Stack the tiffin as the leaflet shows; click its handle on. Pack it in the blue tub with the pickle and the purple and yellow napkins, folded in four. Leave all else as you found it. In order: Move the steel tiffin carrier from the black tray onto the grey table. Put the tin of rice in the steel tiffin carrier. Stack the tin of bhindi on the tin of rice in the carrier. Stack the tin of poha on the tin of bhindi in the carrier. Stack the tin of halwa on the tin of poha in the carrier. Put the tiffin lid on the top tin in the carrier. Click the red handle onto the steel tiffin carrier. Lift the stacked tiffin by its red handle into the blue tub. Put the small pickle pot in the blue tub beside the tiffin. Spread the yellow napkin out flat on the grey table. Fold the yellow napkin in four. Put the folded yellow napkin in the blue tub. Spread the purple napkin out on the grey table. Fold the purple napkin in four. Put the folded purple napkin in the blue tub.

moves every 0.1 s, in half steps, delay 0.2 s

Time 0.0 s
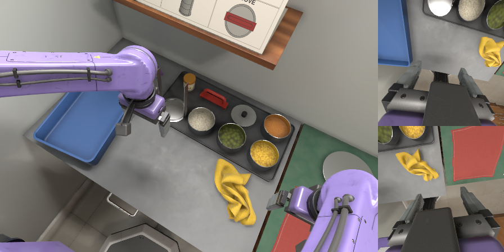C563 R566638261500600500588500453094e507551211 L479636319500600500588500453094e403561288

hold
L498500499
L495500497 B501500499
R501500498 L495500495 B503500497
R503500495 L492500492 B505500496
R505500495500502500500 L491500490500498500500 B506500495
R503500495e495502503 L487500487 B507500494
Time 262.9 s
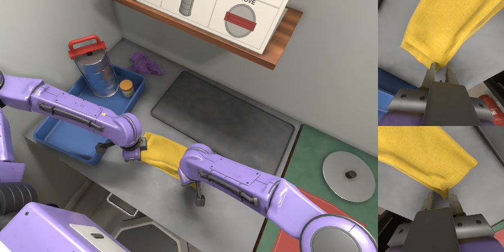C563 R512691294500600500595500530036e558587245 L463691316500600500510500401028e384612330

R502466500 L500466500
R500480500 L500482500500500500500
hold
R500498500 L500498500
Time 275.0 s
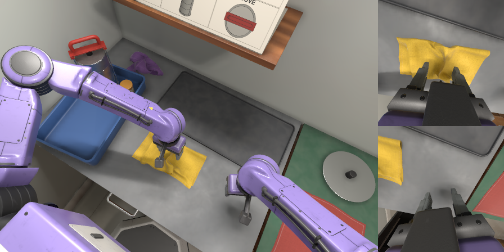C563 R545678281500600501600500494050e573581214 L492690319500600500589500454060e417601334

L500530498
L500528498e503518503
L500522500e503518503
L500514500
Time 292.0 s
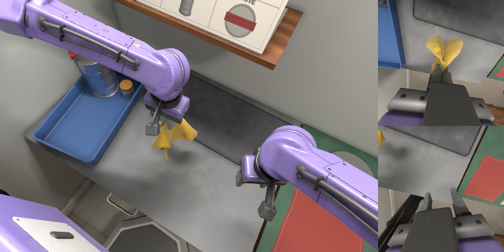C563 R545641281500600501600500494050e573543214 L493637320500600500589500454007e414556332

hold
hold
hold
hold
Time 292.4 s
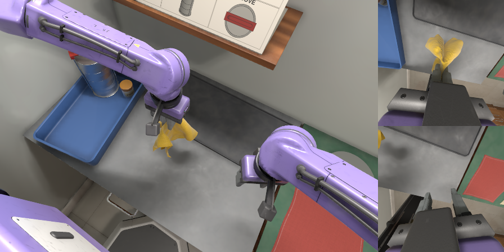C563 R545641281500600501600500494050e573543214 L493637320500600500589500454007e414556332

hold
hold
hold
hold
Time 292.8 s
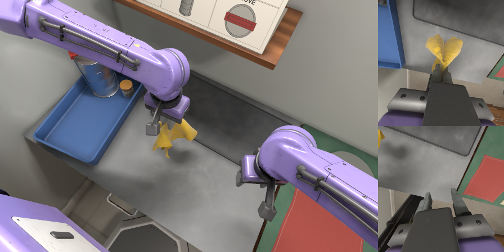C563 R545641281500600501600500494050e573543214 L493637320500600500589500454007e414556332

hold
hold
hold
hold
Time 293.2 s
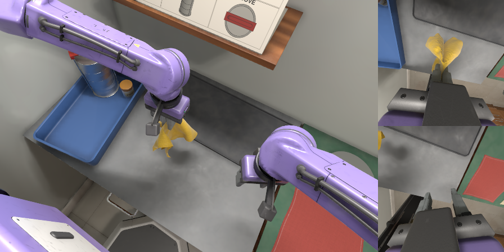C563 R545641281500600501600500494050e573543214 L493637320500600500589500454007e414556332

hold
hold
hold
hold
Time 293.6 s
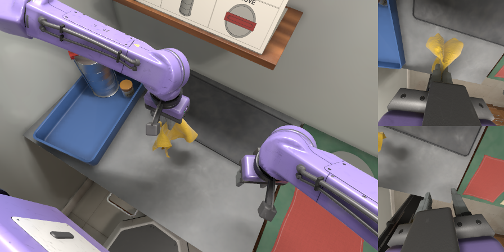C563 R545641281500600501600500494050e573543214 L493637320500600500589500454007e414556332

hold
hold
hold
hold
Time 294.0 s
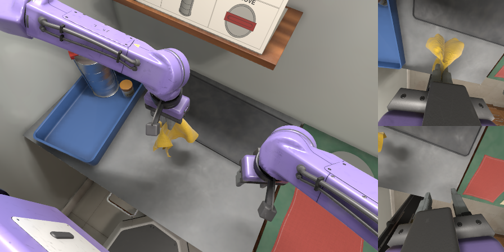C563 R545641281500600501600500494050e573543214 L493637320500600500589500454007e414556332

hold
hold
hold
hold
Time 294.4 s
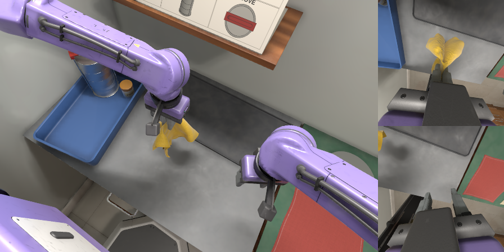C563 R545641281500600501600500494050e573543214 L493637320500600500589500454007e414556332

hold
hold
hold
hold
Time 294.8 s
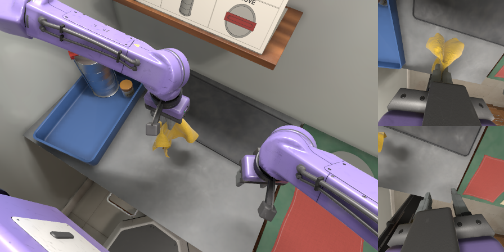C563 R545641281500600501600500494050e573543214 L493637320500600500589500454007e414556332

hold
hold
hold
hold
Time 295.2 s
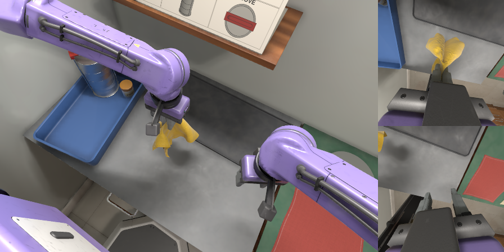C563 R545641281500600501600500494050e573543214 L493637320500600500589500454007e414556332

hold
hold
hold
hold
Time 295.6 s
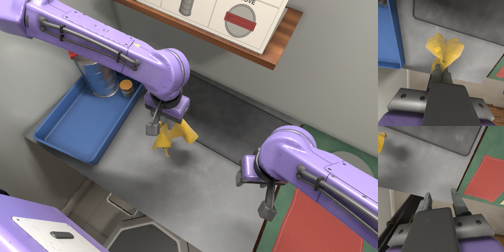C563 R545641281500600501600500494050e573543214 L493637320500600500589500454007e414556332

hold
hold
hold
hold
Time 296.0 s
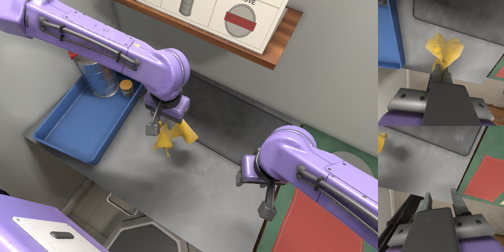C563 R545641281500600501600500494050e573543214 L493637320500600500589500454007e414556332

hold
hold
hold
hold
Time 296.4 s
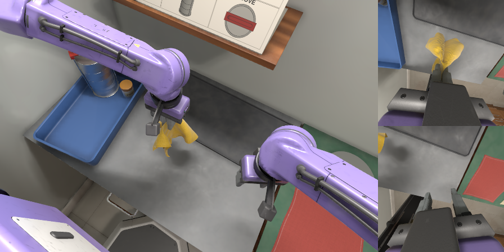C563 R545641281500600501600500494050e573543214 L493637320500600500589500454007e414556332

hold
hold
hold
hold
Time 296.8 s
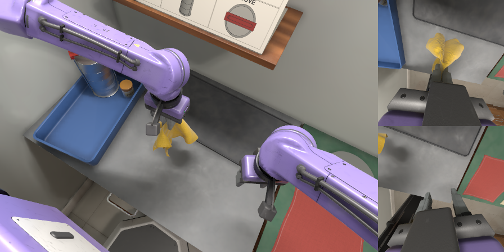C563 R545641281500600501600500494050e573543214 L493637320500600500589500454007e414556332

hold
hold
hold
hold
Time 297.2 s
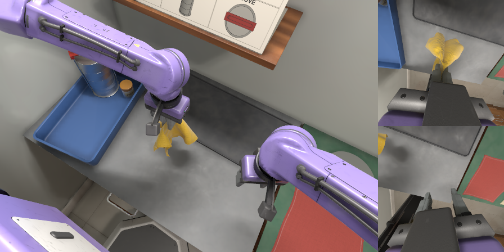C563 R545641281500600501600500494050e573543214 L493637320500600500589500454007e414556332

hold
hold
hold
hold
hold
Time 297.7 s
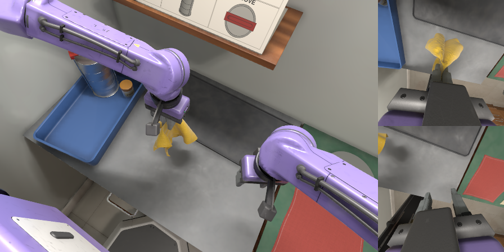C563 R545641281500600501600500494050e573543214 L493637320500600500589500454007e414556332

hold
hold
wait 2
L501502496
L502506489
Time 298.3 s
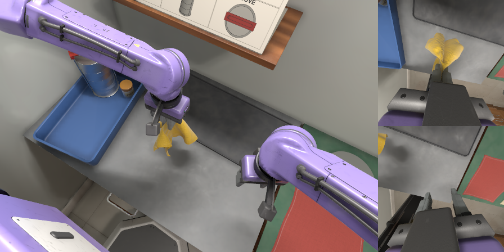C563 R545641281500600501600500494050e573543214 L493637320500600500589500454007e414556332

L503512477
L504516466
L507522453498502500500
L508526449
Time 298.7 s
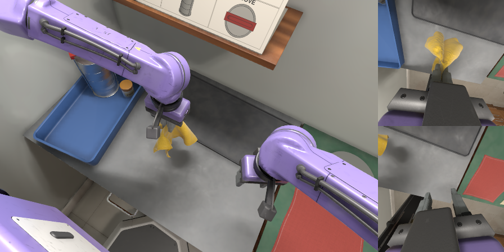C563 R545641281500600500600500494050e573543214 L493638318500600500589500454007e415556332

L510530446e531512501
L510530448500502498500
L511530460
L512530474
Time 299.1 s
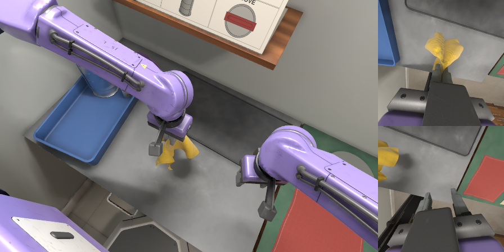C563 R545641281500600501600500494050e573543214 L495642311499600500589500454007e419557332

L515534492
L518536506
L519536518
L520536524
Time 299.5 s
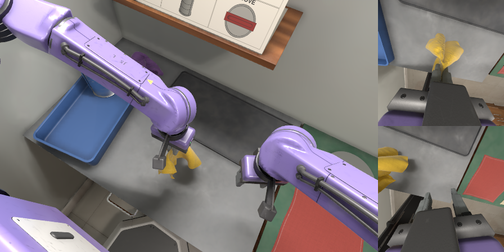C563 R545641281500600501600500494050e573543214 L497647305500600500588500453007e424559332

L519534528502500500500
L520534530e514528505
L520534532503500497500e510532506
L521534536503500497500
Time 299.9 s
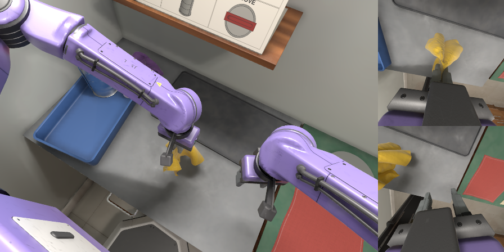C563 R545641281500600501600500494050e573543214 L500653309500600500588500453007e427562332

L521534538505500497500
L519534539505500497500
L519534539505500497500
L519534537505500497500
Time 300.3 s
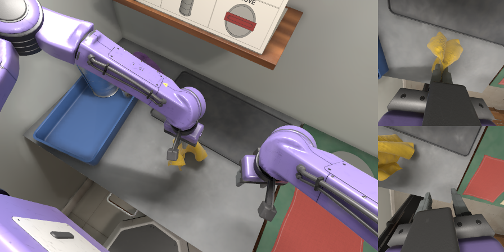C563 R545641281500600501600500494050e573543214 L504659315501600502588500453007e430567333

L521532538505500497500
L519532539505500497500e513530501
L521532538505500497500
L521532536505500497500
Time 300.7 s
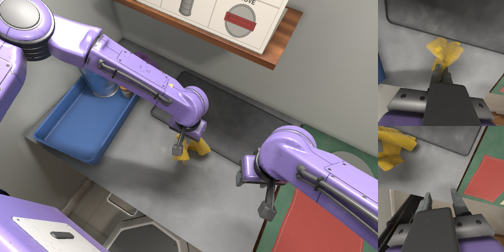C563 R545641281500600501600500494050e573543214 L507665322503600505588500453007e432571333

L521534538507500496500
L519534539507500496500
L520532540507500496500
L521532538507500494500
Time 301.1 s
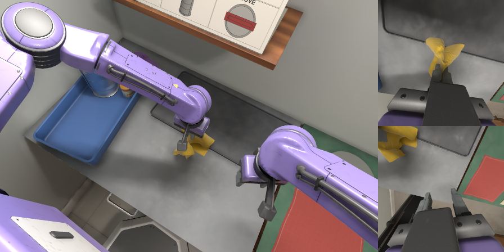C563 R545641281500600501600500494050e573543215 L510671328504600508588500453007e435575333

L522530540507502494500e512530497
L522532540509500494500
L522532540509500496500
L521530538509500496500
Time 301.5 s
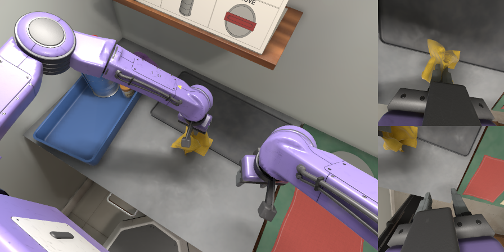C563 R545641281500600501600500494050e573543215 L514676335506599511588500453007e437579332

L519528537507500496500
L516526531507500496500
L512520524
L509512519503500497500
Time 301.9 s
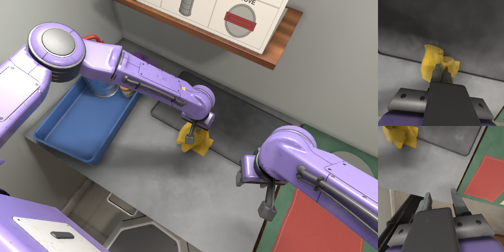C563 R545641281500600501600500494050e573543214 L517680340508598516588500453007e440584331

L506506509
hold
hold
hold
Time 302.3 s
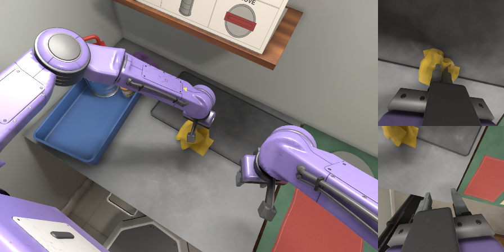C563 R545641281500600501600500494050e573543214 L519683344510598518588500453007e442586330

hold
hold
hold
hold
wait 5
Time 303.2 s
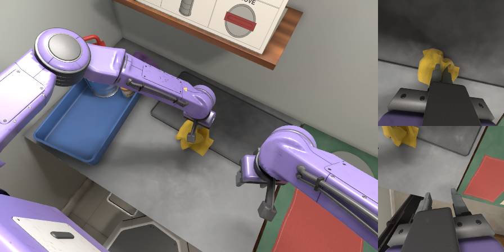C563 R545641281500600501600500494050e573543214 L519683344510598518588500453007e442586330

hold
hold
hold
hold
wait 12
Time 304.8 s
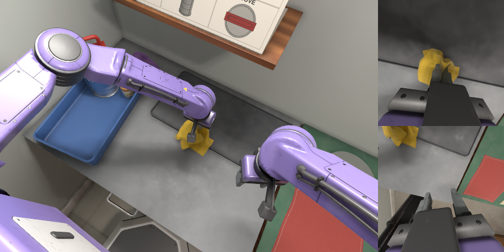C563 R545641281500600501600500494050e573543214 L519683344510598518588500453007e442586330

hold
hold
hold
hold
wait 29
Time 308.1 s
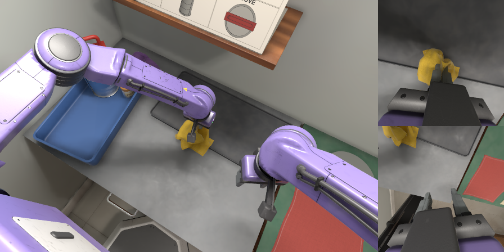C563 R545641281500600501600500494050e573543214 L519683344510598518588500453007e442586330

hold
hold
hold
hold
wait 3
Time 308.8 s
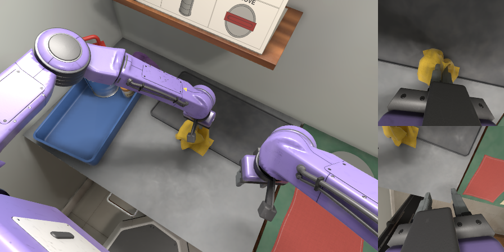C563 R545641281500600501600500494050e573543214 L519683344510598518588500453007e442586330

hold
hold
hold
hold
